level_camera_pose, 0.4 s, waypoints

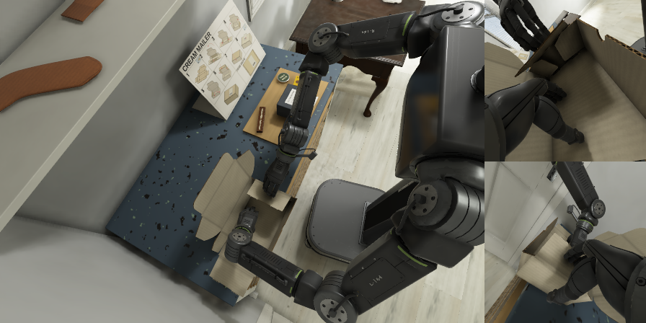R 9 866 281, -10 98 -15, -53 -18 -83, 68, tips 13 0 104, 18 80 105, 3 80 105, -11 79 102, -23 78 90. L -93 945 163, -7 100 3, -28 1 -96, 70, tips 13 2 104, 17 -81 105, 4 -81 105, -10 -81 102, -23 -81 89. Base. Camera 1759, -13 91 40, 99 14 0
R502716320490598485447482417068t500500500i500500500m500500500r500500500l500500500 L477736291493600503472501404070t500500500i500500500m500500500r500500500l500500500 B500500500

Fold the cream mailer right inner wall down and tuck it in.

R502717320491599486446483417065i500497500m500497500l500502499 L477733290494600502473501404068t501496501i500498500m500499501r500498500l500497499
